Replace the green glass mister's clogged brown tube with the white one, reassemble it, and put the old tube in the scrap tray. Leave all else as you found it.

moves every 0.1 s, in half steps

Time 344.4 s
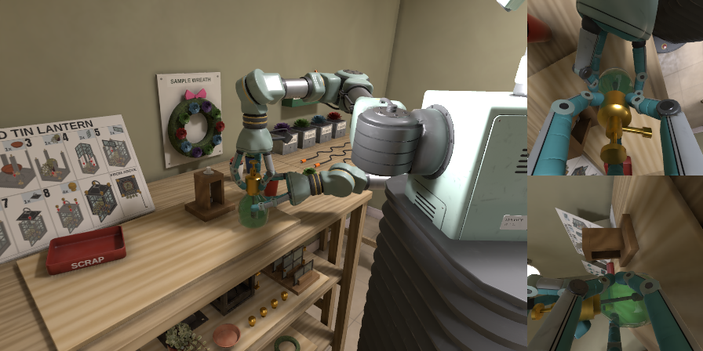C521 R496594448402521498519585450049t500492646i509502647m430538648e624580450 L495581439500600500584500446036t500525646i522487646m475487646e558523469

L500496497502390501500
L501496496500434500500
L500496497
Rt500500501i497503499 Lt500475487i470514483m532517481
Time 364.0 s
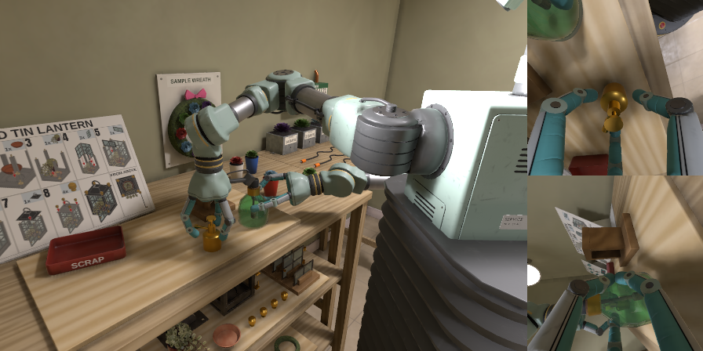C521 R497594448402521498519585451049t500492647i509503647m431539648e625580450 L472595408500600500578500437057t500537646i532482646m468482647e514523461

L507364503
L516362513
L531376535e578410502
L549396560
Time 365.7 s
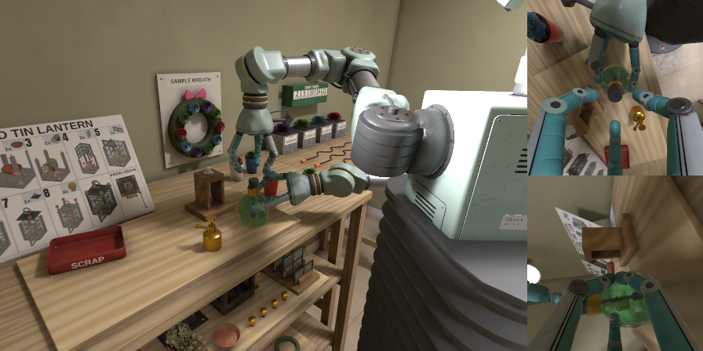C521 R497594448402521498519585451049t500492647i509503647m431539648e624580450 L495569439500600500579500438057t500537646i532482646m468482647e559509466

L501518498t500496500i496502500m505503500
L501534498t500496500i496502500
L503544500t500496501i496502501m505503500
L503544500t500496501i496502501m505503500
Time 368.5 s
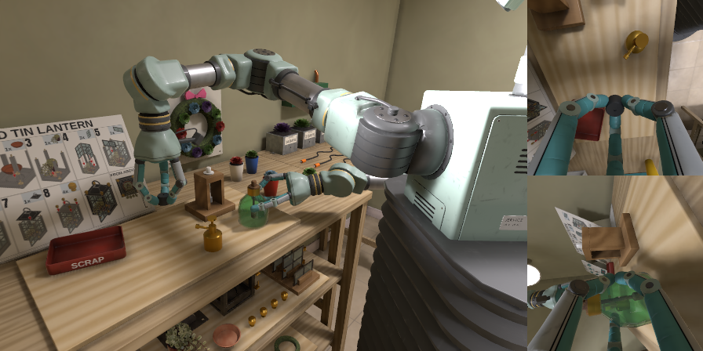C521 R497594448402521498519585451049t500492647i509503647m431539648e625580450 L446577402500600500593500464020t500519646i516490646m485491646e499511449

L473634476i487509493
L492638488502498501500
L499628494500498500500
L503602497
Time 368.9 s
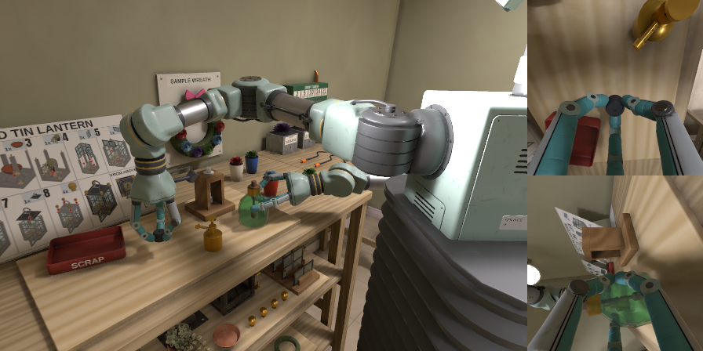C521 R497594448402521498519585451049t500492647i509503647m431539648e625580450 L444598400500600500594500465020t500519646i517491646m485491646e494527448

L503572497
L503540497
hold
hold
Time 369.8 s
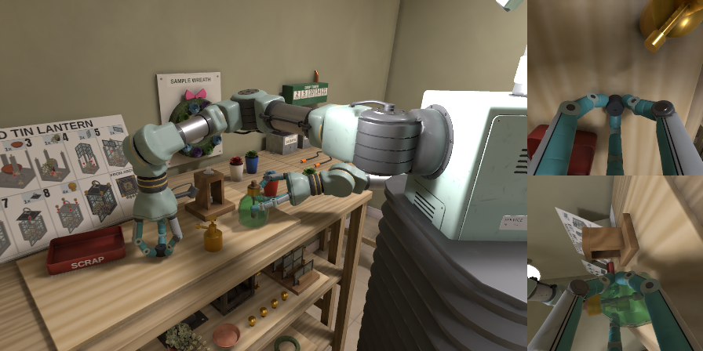C521 R497594448402521498519585450049t500492647i509503647m431539648e625580450 L444606400500600500594500467022t500519647i517490647m484491647e493534448

Lt500502500i502499500m498499500
Lt500503499i503498499m498498499
L504492498t500504500i503498500m497498500
L504466498502498501500t500507500i506496500m492496500
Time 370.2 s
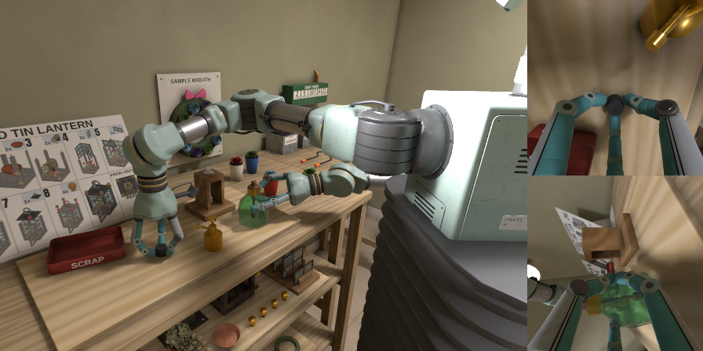C521 R497594448402521498519585451049t500492647i509503647m431539648e625580450 L444605400500600500595500467030t500524646i520488647m481489646e493534448

L504434498502496501500m493496500
L501398498502494501500t500504500m495497500
L503372500500494500500
L512360504500492500500e522404502
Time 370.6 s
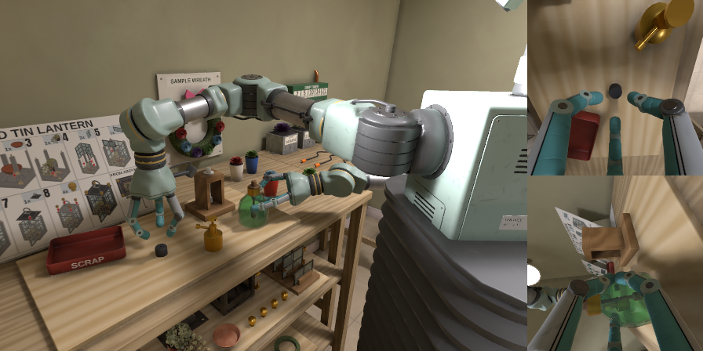C521 R497594448402521498519585451049t500492647i509503647m431539648e625580450 L444590400500600500595500470041t500529647i525486647m475486646e494526448

L526358513500490500500e536404509
L550376530500484500500e559418525
L575400551500482500500e584440543
L598434567498478499500
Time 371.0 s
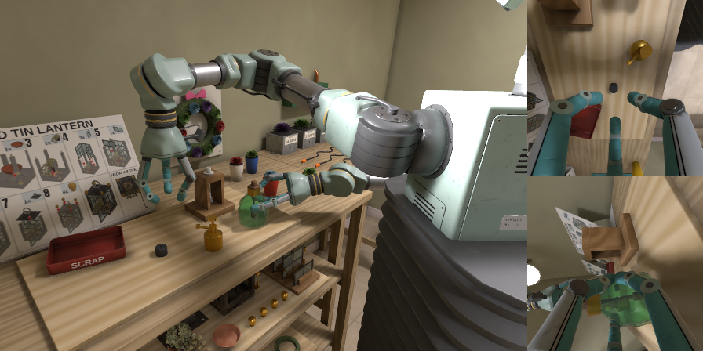C521 R497594448402521498519585451049t500492647i509503647m431539648e625580450 L451572406499600500598501478041t500529647i525485647m475486646e502512451

L612462578500478500500
L620482584500478500500
L621492586501478498500
L623496587501478498500
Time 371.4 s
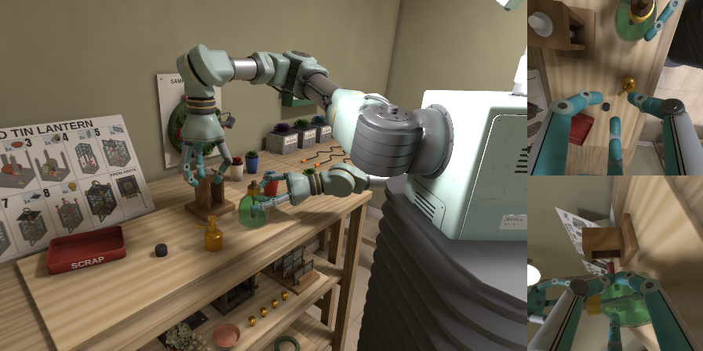C521 R497594448402521498519585450049t500492647i509503647m431539648e625580450 L470569419499600500599501490041t500529647i525485647m475486646e522512461

L624498585501478498500e647532545
L624498585501478498500e654532535
L621498583501478498500e653532524
L606500573500480497500e637534516
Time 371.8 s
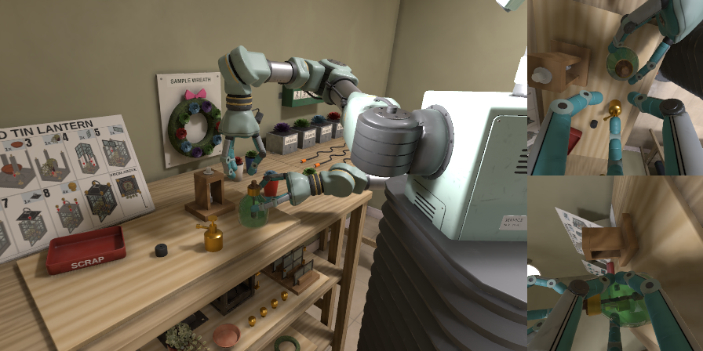C521 R497594448402521498519585450049t500492647i509503647m431539648e625581450 L488569433499600500600501502041t500529647i525485647m475486646e545516468

L585500557500484497500
L555502534
L529500516
L512498504500498500500
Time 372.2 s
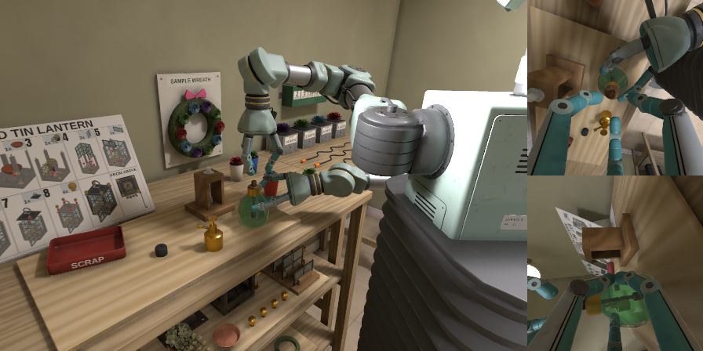C521 R497594448402521498519585451049t500492647i509503647m431539648e624580450 L497569439500600500600500507041t500529647i525485647m475486646e559520469

hold
hold
hold
L501518498t500496500i496502500m503502500
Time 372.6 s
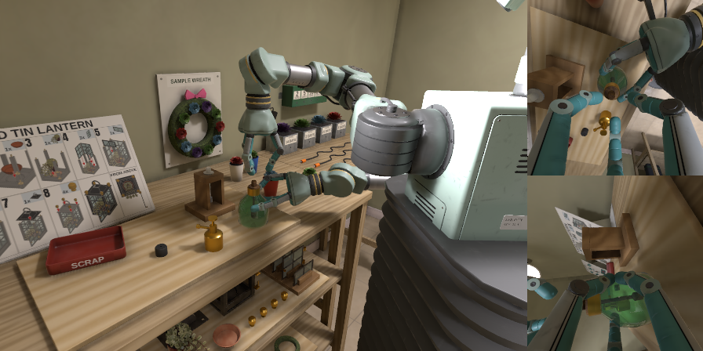C521 R497594448402521498519585451049t500492647i509503647m431539648e624580450 L497569439500600500600500507041t500529647i525485647m475486646e559520469

L503538500t500490500i496503500m509505500
L503554500t500495500i496503500m506503500
L503554500t500495500i495503500m504503500
L503540497t500497500i495503500m503502500
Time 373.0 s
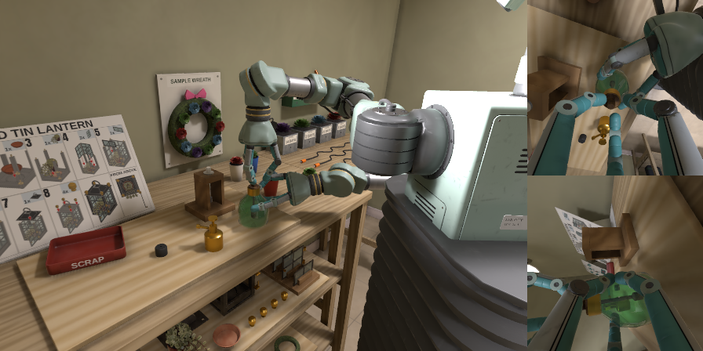C521 R497594448402521498519585450049t500492647i509503647m431539648e624580450 L497577439500600499600500507026t500521647i519489647m482490647e559527469

Lt500498499i498501499m502501499
Lt500494498i494504497m507504497
Lt500498499i497502499m503501499
Lt500496499i493504498m506503498
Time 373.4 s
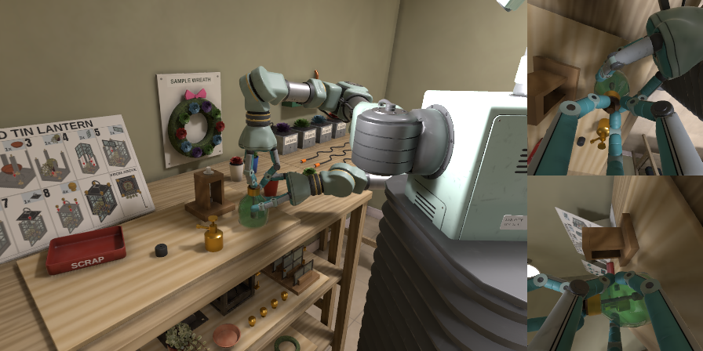C521 R497594448402521498519585451049t500492647i509503647m431539648e624580450 L497579439500600500600500507017t500517645i515492645m486492645e559530470

Lt500494497i491505496m508505496
Lt500506500i497501500m503502500
Lt500506501i496500500m504501500
Lt500508501i495499500m505499500
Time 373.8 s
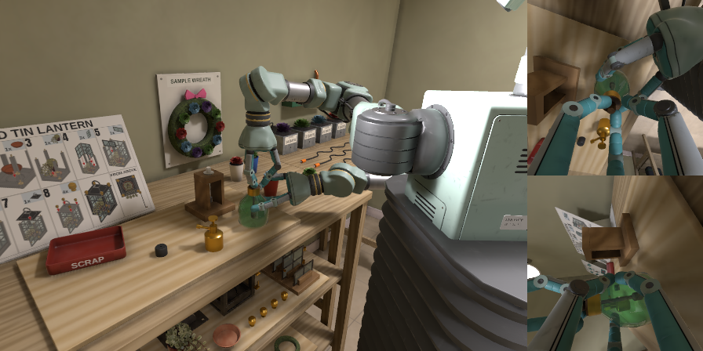C521 R497594448402521498519585451049t500492647i509503647m431539648e624580450 L497579439500600500600500507017t500520645i513493646m487493646e559530470

Lt500508501i495499500m505499500
Lt500508501i495499500m505498500
Lt500508501i495499500m505498500
Lt500506501i495499500
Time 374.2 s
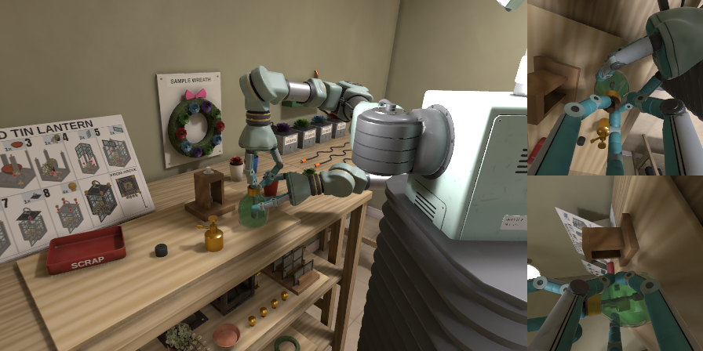C521 R497594448402521498519585451049t500492647i509503647m431539648e624580450 L497579439500600500600500507024t500529646i513492648m487492647e559530470

hold
hold
hold
L501470498
L501436498
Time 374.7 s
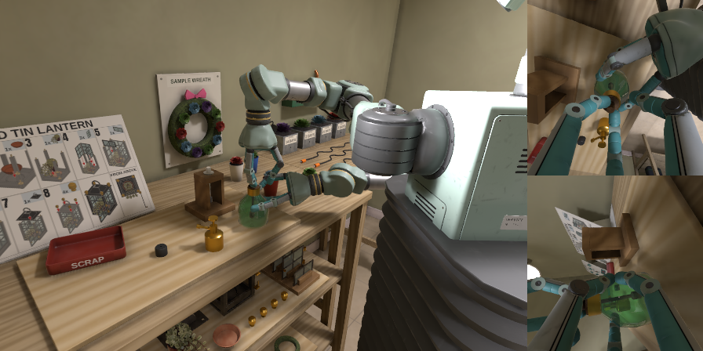C521 R496594448402521498519585450049t500492647i509503647m431539648e624580450 L497577439500600500600500507026t500532647i513491649m487491648e559529470

L501400498e507406488
L501378498
L499370494
L489372491501498498500
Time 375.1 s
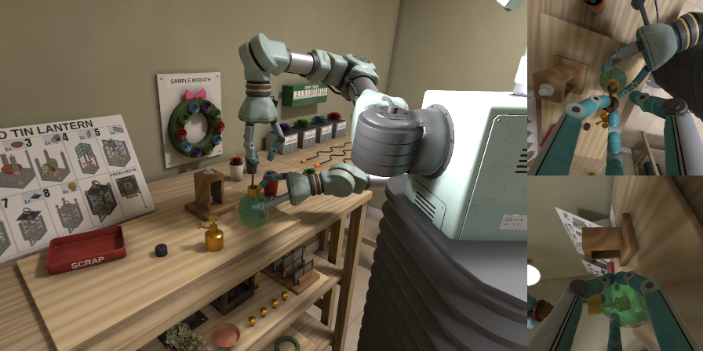C521 R497594448402521498519585451049t500492647i509503647m431539648e624580450 L497560439500600500600500507026t500532647i513491649m487490648e560514467

L455398479503492490500
L417428469505484481500
L385464458507480472500e332426459
L370494451507476467500e310446448
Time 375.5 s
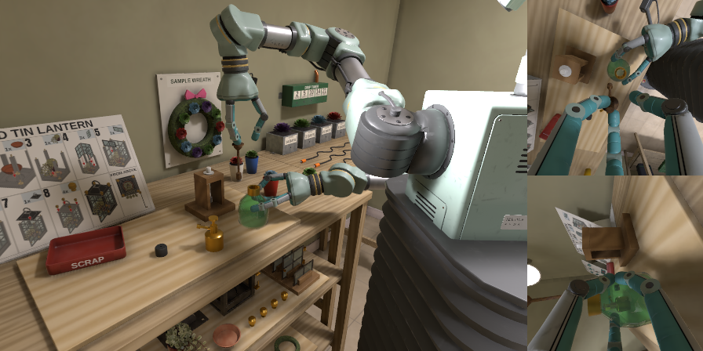C521 R497594448402521498519585451049t500492647i509503647m431539648e624580450 L485549435510599503598489515026t500532647i513491649m487490648e546499462

L368524450507476462500
L379550453509478461500
L404582463509484461500
L432608473510488462500
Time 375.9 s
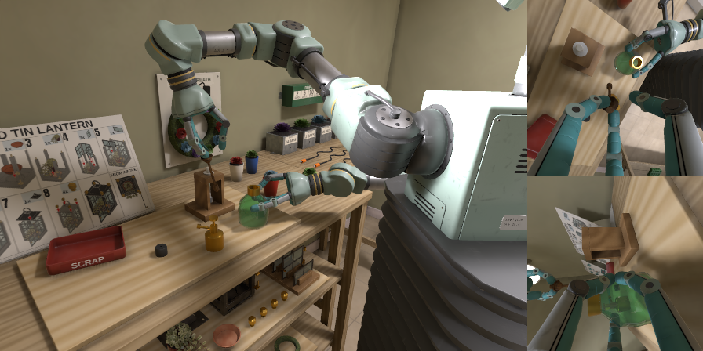C521 R497594448402521498519585451049t500492647i509503647m431539648e625580450 L467557429531595509591468525026t500532647i513491649m487490648e515496452

L460628483511494465500
L476632488510496469500e405586471
L478618490508498478500e421584474
L469596488504500485500e432576473
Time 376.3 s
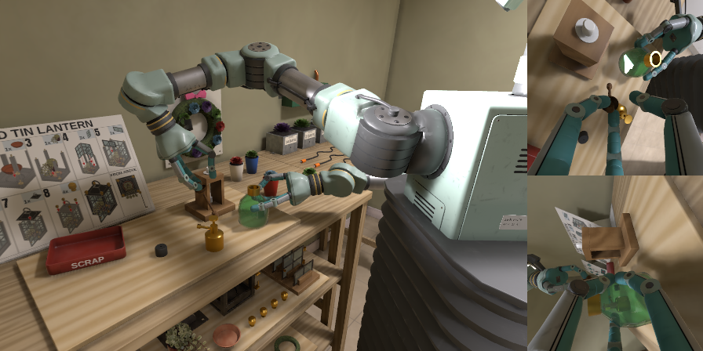C521 R497594448402521498519585451049t500492647i509503647m431539648e625580450 L462577427546588513584452525026t500532647i513491649m487490648e499508447

L457572483e440564469
L448556481
L444548480
L444546480
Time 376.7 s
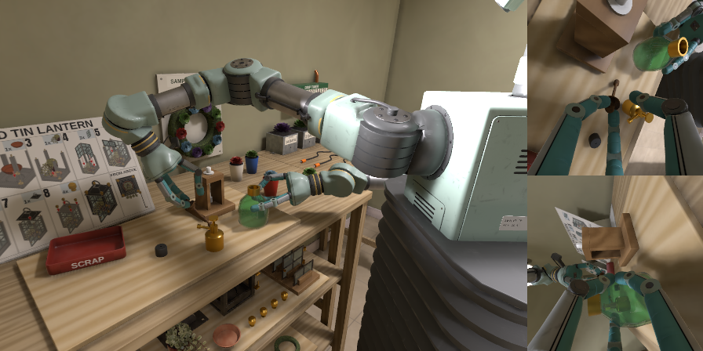C521 R497594448402521498519585450049t500492647i509503647m431539648e625581450 L454587425548586514583450524026t500532647i513491649m487490648e490517442

L448550481
L454554483
L463558485
L473558489502498501500
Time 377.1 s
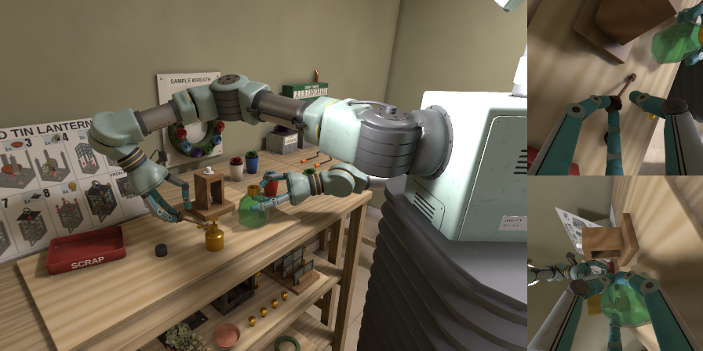C521 R497594448402521498519585451049t500492647i509503647m431539648e625581450 L446596422548586513583450524026t500532647i513491649m487490648e483526437

L481556492
L487548494
L494534495
L498516496
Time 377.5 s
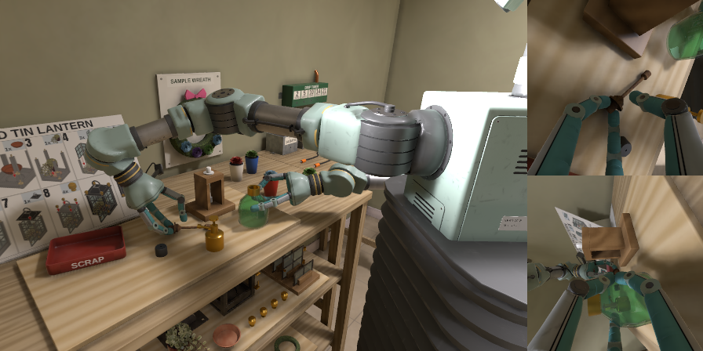C521 R497594448402521498519585451049t500492647i509503647m431539648e625581450 L444603422548586514583450525026t500532647i513491649m487490648e480533434

hold
hold
hold
L501498498502502501500i498500499m502500499
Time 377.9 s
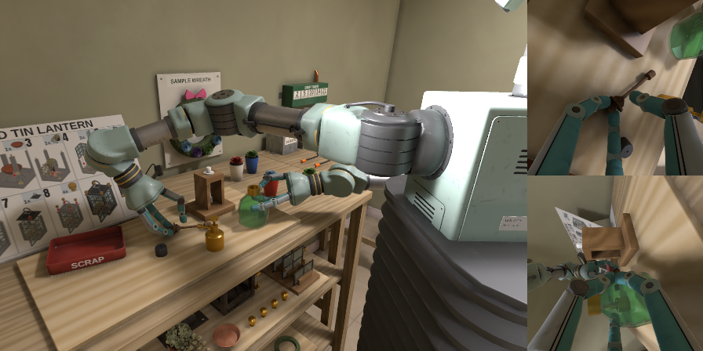C521 R497594448402521498519585451049t500492647i509503647m431539648e625581450 L444604422548587514583450525026t500532647i513491648m487490648e480534434

L501498498502504501500i499500500m501500500
Lt500502500i501499500m499499500
Lt500503500i503498500m498498500
Lt500505500i504498500m497498500
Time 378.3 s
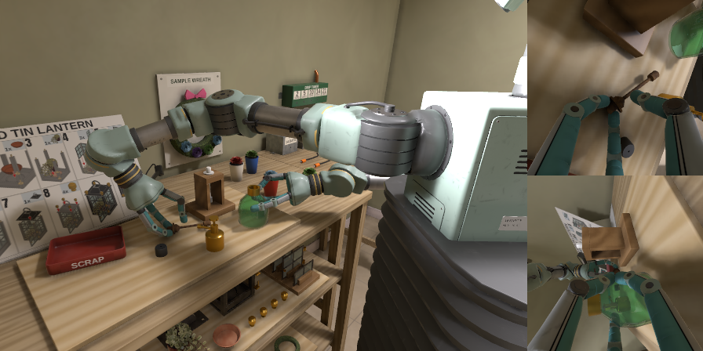C521 R497594448402521498519585450049t500492647i509503647m431539648e625581450 L444604422548587514584450523031t500534647i515490649m485489648e480534434

L504492498500502503500t500505500i508496499m492496499
L504466498498502512500t500501500i511494499m489495499
L506434499494502523500t500497500i508496499m491497499
L507396501491502536500t500495500m495499499e562436563
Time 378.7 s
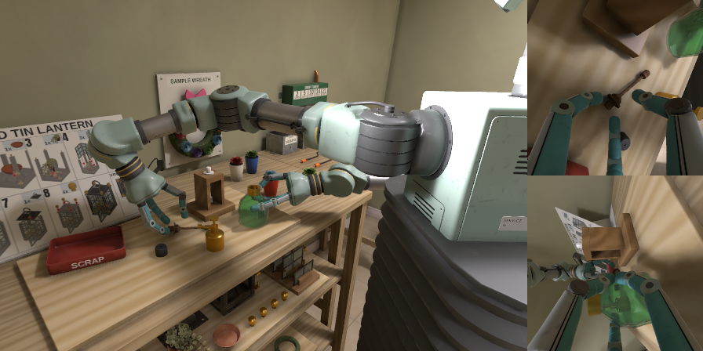C521 R497594448402521498519585451049t500492647i509503647m431539648e625581450 L444599422542590512587456523045t500535647i525485647m475485647e483531437

L507372501488502547500t500494500i501500499
L512356504487504551500t500495500
L516354513486506553500
L529366537488510547500
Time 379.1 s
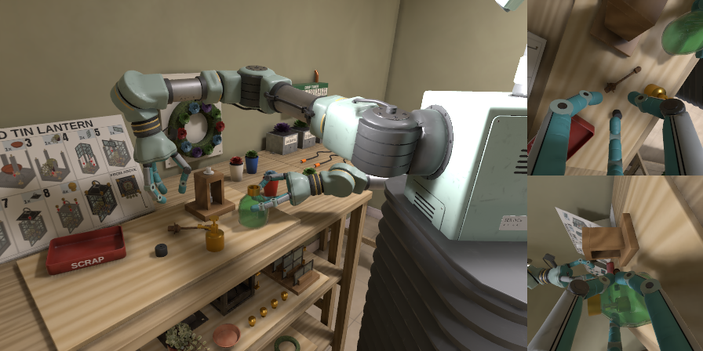C521 R497594448402521498519585451049t500492647i509503647m431539648e625581450 L444581422520598506595480524042t500530647i525485647m475485646e496520449

L544384564490514541500
L558418591493518528500
L567448608496520517500
L572474618498522509500e607506549
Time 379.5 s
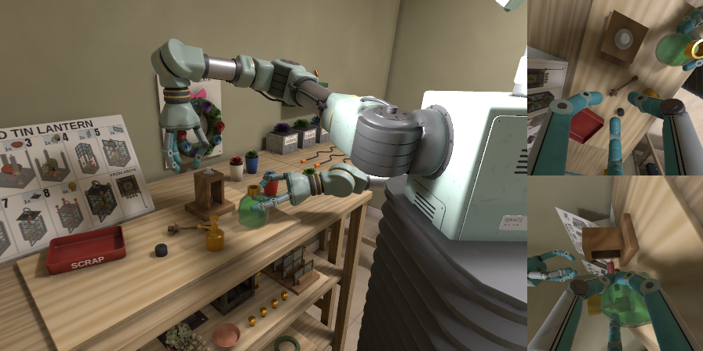C521 R497594448402521498519585451049t500492647i509503647m431539648e625581450 L452566437501600501599499514042t500529647i525485647m474485646e515517460

L572490618499522504500e601510541
L563500603500518500500
L551506580500514500500
L532506549
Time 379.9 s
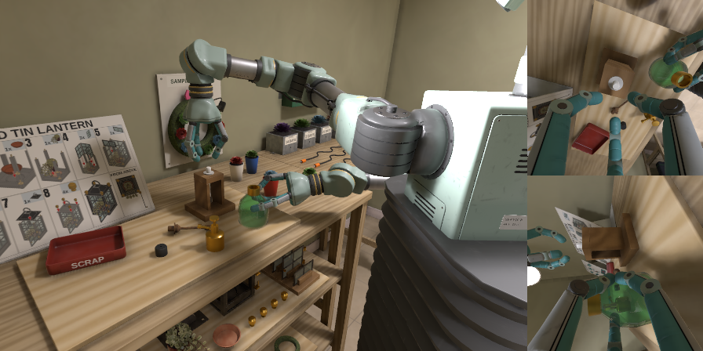C521 R497594448402521498519585451049t500492647i509503647m431539648e625580450 L462566453500600500600500505042t500529647i525485647m474485646e529518465

hold
hold
hold
hold
L504506501t500496500i497502500m503502500
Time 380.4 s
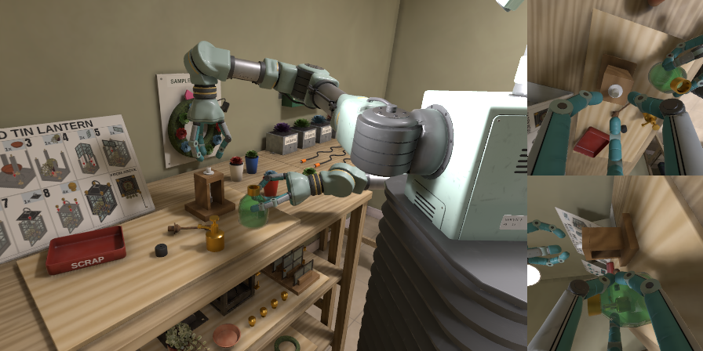C521 R497594448402521498519585451049t500492647i509503647m431539648e625580450 L463566455500600500600500504042t500529647i525485647m475485646e531519466

L507518503t500495500i496503500m504502500
L506534505t500495500i496503500m504502500
L506544505t500495500i496503500m504502500
L506544502t500495500i496502500m504502500
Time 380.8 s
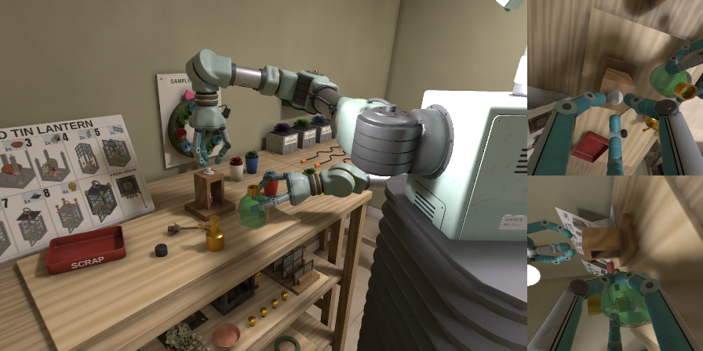C521 R497594448402521498519585451049t500492647i509503647m431539648e625580450 L463572456500600500600500504030t500522647i520489647m479488646e532524467

L504536501t500495500i496502500m504502500
L503522500t500495500i496502500m504503500
L501510498t500495500i496503500m504503500
Lt500495500i496503500m504503500
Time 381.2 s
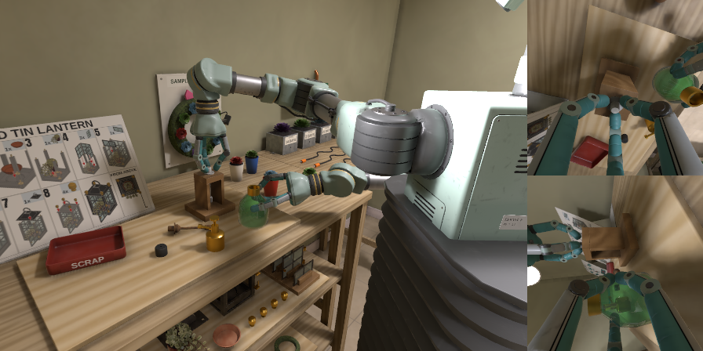C521 R497594448402521498519585451049t500492647i509503647m431539648e625580450 L464576456500600500600500504018t500516647i515491647m484491647e532528467

Lt500495500i495503500m504502500
Lt500495500i495502500m500499500
Lt500495500i495502500m499499500
Lt500495500i495503500
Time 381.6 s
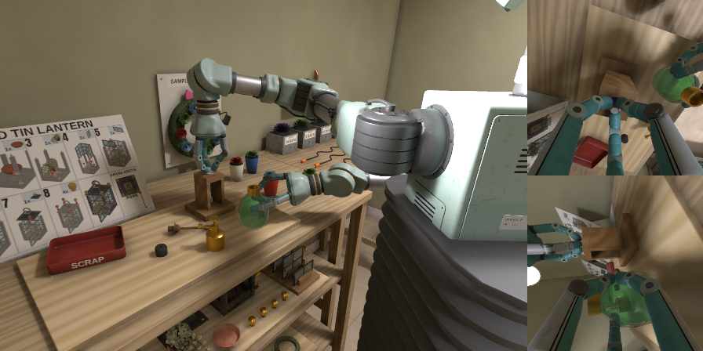C521 R497594448402521498519585451049t500492647i509503647m431539648e625580450 L464576456500600500600500504011t500510647i510494647m484490647e532528467

L503492497t500499499i499501499m501501499
L503468497t500497498i495503497m507505497
L503436497t500494496i491505494m512507494
L503404497t500493496
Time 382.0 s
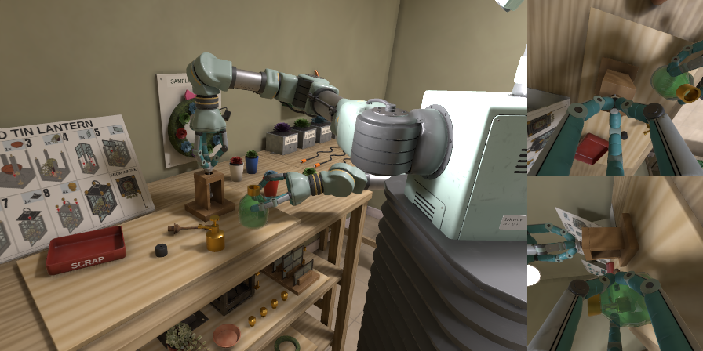C521 R497594448402521498519585450049t500492647i509503647m431539648e625580450 L464571456500600500600500504008t500509646i509495646m485491646e532526467

L503384497i491504495e498404483
L505374497500502500500
L512374492500504500500
L542396477500510500500
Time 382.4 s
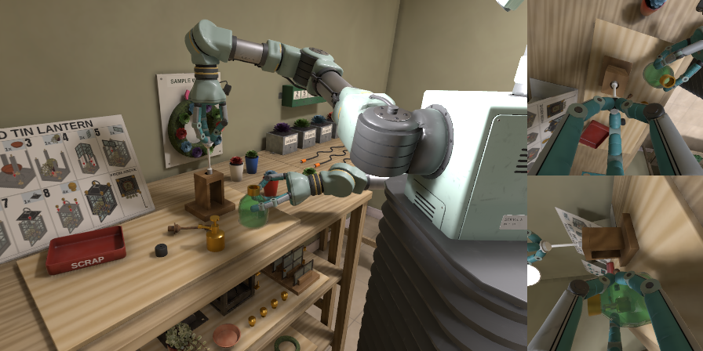C521 R497594448402521498519585451049t500492647i509503647m431539648e625580450 L464552456500600500600500502008t500509646i509495646m485491646e532510464

L572424458500516500500
L602456444500522500500
L618480434500526500500e606456493
L625500432498528499500t500493496i490504494m512507494
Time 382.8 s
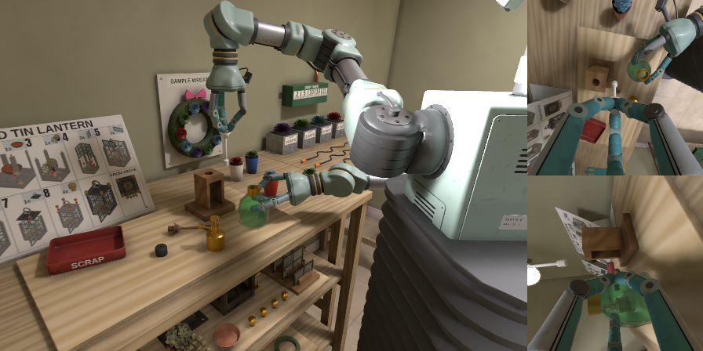C521 R497594448402521498519585451049t500492647i509503647m431539648e625580450 L479545448499600501600501491008t500509646i509495646m485491646e544499463

L621514434498528499500t500492496i488504493m513508493
L598528446498522499500t500491495i487505492m515509492
L567536462498516499500i487505493
L539532478i488505493m515508492
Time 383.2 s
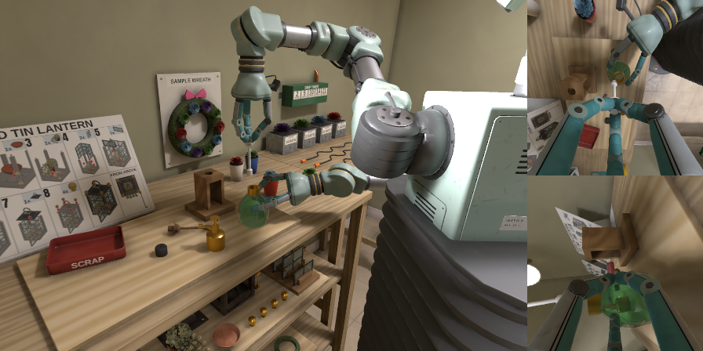C521 R497594448402521498519585451049t500492647i509503647m431539648e624581450 L494550440500600500598501480007t500508645i508495646m485491646e559498462

L520522488t500494497i492502496m510505495
hold
Lm511506495
Lt500495498i491503496
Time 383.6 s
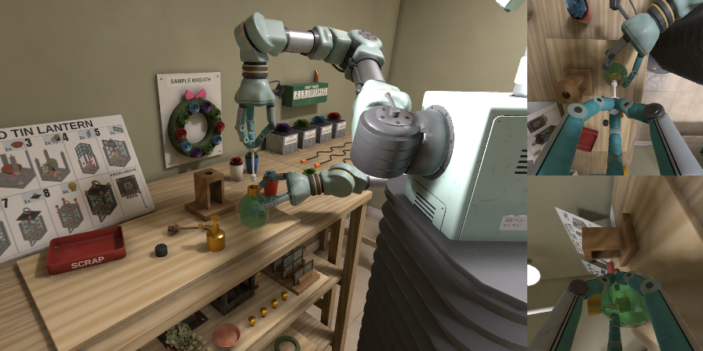C521 R497594448402521498519585451049t500492647i509503647m431539648e624580450 L495552439500600500598500478008t500508646i509495646m485491646e560500463

hold
hold
L504520495
L506546492e499536514
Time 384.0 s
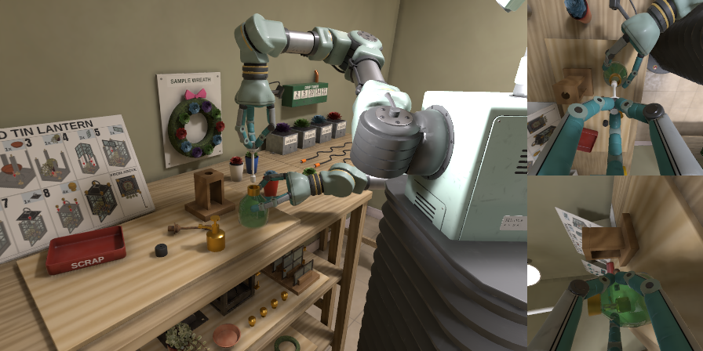C521 R497594448402521498519585451049t500492647i509503647m431539648e624580450 L495554439500600500598500478008t500509646i509495646m485491646e560500463

L507576495
L507594498
L506604502
L506604505
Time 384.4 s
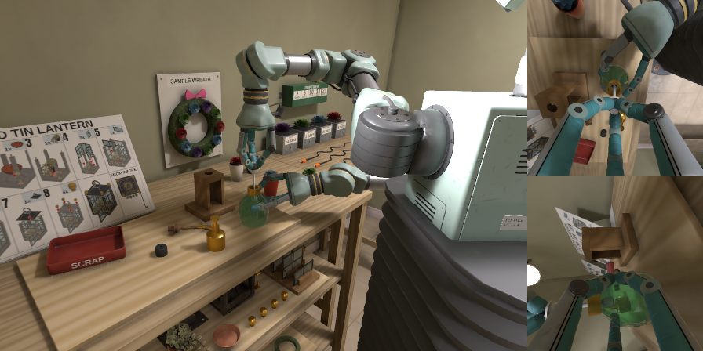C521 R497594448402521498519585450049t500492647i509503647m431539648e624580450 L496568439500600500598500478008t500509646i509495646m485491646e560511466

L506586502
L504564501i491502496m512507494
L504536498
L503516497e500518503
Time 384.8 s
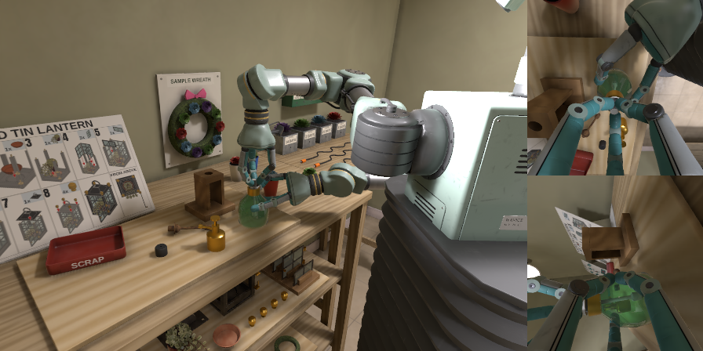C521 R497594448402521498519585451049t500492647i509503647m431539648e624580450 L496579439500600500598500478008t500509646i509495646m485491646e559522469

Le500504500
hold
hold
hold
L501498498500504500500t499496498i493502497m509505496
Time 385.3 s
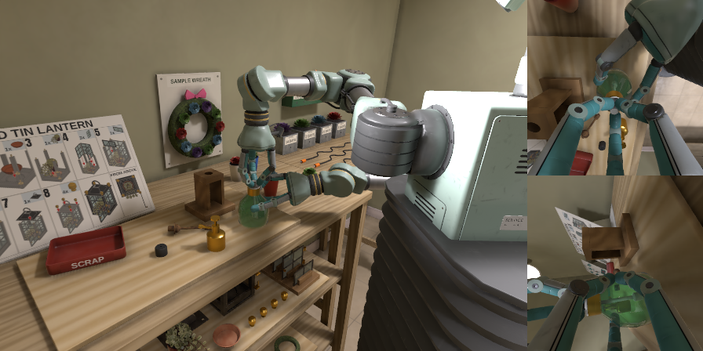C521 R497594448402521498519585450049t500492647i509503647m431539648e624580450 L496579439500600500598500478008t500509646i509495646m485491646e559522469

Lt500499500i498501499m503502499
L501498498500504500500t500501500i501500500m499500500
Lt500502500i502499500m498499500
L503498497502502501500t500503500i503498500m497498500
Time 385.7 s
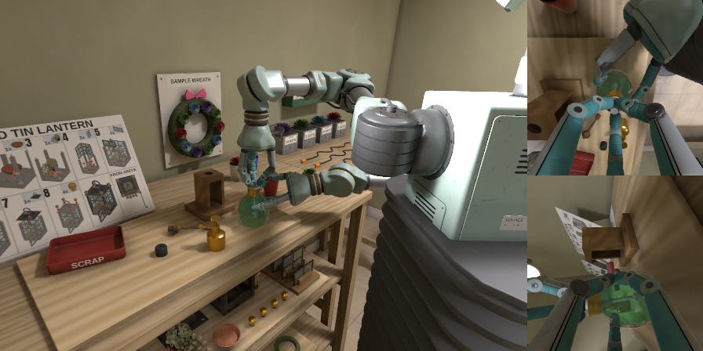C521 R497594448402521498519585451049t500492647i509503647m431539648e624580450 L496579439500600500597500477011t500510646i510494647m483491647e559522469

L503494497t500504500i503497500m497498500
L503474497500500500500t500514500i511493500m491494500
L495452493500498500500t500521500i517490500m484491500
L467444473500502500500t500520500i518490500m485491500
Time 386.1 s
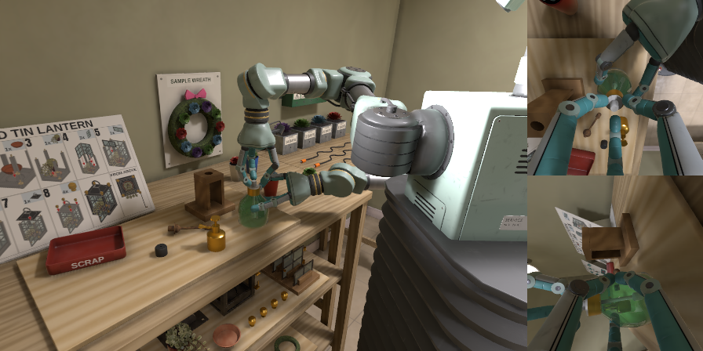C521 R497594448402521498519585451049t500492647i509503647m431539648e624580450 L496577439500600500597500476035t500525647i520488646m475485647e559520468

L435450447500506500500m492495500
L410468427500510500500m499499500e380446485
L395482417500514500500t500502500
L390490413500516500500
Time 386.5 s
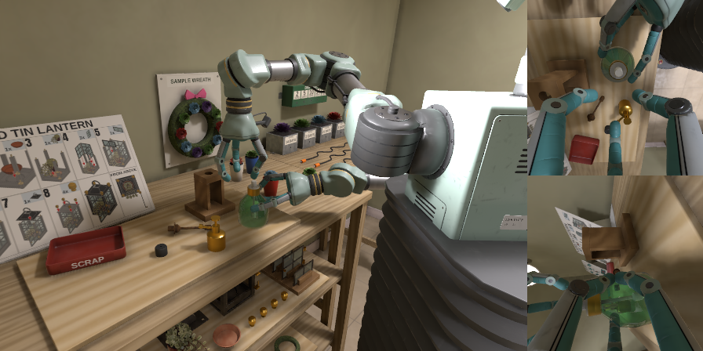C521 R496594448402521498519585451049t500492647i509503647m431539648e624580450 L484570430500600500596500472058t500537647i532481647m467481647e544511466

L389494412500516500500
L389496412499516502500
L390498410500516503500
L390502410500516503500e371488439
